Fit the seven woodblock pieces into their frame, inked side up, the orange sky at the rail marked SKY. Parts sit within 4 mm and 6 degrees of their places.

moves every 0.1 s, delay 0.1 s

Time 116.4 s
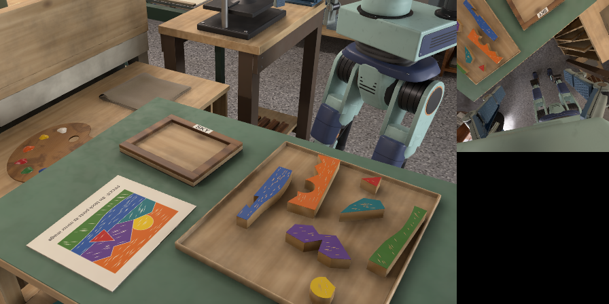C533 R542577498500600500440500580138e597474558

hold
B502502502
B507507508
B513514517
B519520524
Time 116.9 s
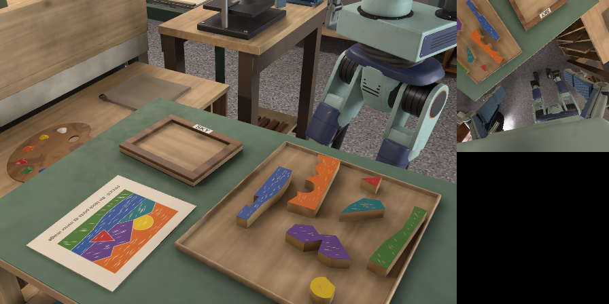C533 R543577492500600499438500578138e597474553

B524526530
B528531535
B531533539
B533535541
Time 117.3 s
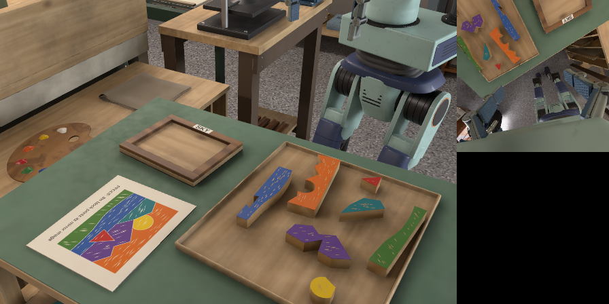C533 R551577468500600499430500572138e598474534

B531534540
B529532538
B527529534
B523525529
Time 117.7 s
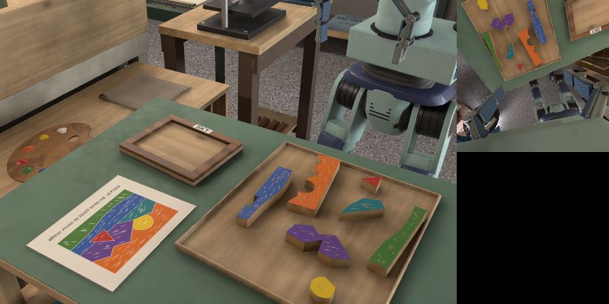C533 R562577442500600500422500563138e602474513

B518519523
B512513516
hold
hold
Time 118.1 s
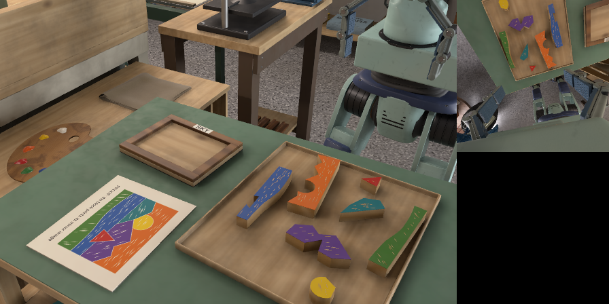C533 R568577431500600500419500559138e604474504

hold
hold
hold
hold
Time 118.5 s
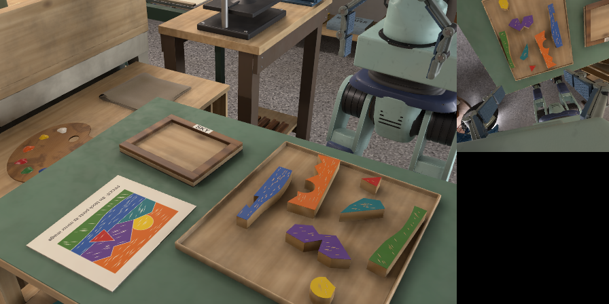C533 R568577432500600500419500559138e604474505

hold
R499502500500500500460
R497506500500499500460
R492515501500498500460
R487525502500497500460
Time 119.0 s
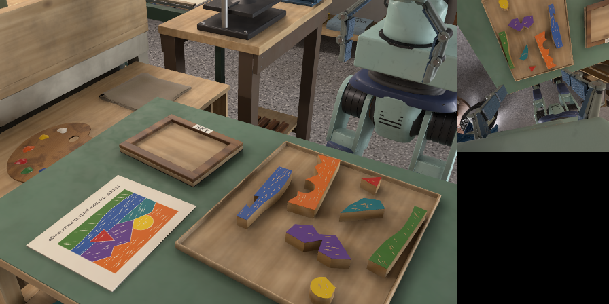C533 R566580432500600500419500558119e603474503

R483535502500496500460
R482541502500496500460
R481546503500496500469
R481548503500495500500
